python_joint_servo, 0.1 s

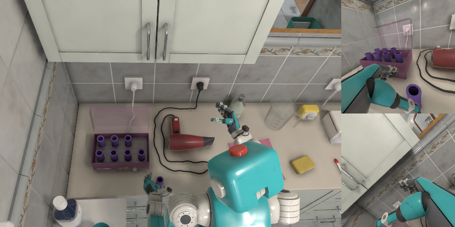R joints 38 -13 -22 141 2 -86 102, 327 24 469, 42 90 13, 91 -42 -9, 63, tips 10 -8 81, 14 69 82, 3 70 83, -8 70 80, -19 69 68. L joints -42 16 9 122 0 -18 73, 236 208 92, 57 -43 -70, -70 -70 -14, 63, tips 10 7 82, 14 -68 82, 3 -69 83, -8 -69 80, -18 -67 68. Torso joints 509. Camera -184 269 1232, 55 -10 -83, -6 -99 8
right.servo_j([0.663, -0.227, -0.387, 2.460, 0.039, -1.501, 1.772])
right.gripper.move(0.063)
right.move_thumb(0.010, -0.008, 0.081)
right.move_index(0.014, 0.069, 0.082)
right.move_middle(0.003, 0.070, 0.083)
right.move_ring(-0.008, 0.070, 0.080)
right.move_little(-0.019, 0.069, 0.068)
left.servo_j([-0.737, 0.282, 0.153, 2.127, 0.002, -0.319, 1.273])
left.gripper.move(0.063)
left.move_thumb(0.010, 0.007, 0.082)
left.move_index(0.014, -0.068, 0.082)
left.move_middle(0.003, -0.069, 0.083)
left.move_ring(-0.008, -0.069, 0.080)
left.move_little(-0.018, -0.067, 0.068)
torso.move(0.509)

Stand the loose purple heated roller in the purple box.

left.servo_j([-0.681, 0.249, 0.122, 2.040, -0.023, -0.281, 1.253])
left.gripper.move(0.056)
left.move_thumb(0.010, 0.002, 0.082)
left.move_index(0.014, -0.063, 0.083)
left.move_middle(0.003, -0.064, 0.083)
left.move_ring(-0.008, -0.064, 0.080)
left.move_little(-0.019, -0.065, 0.070)
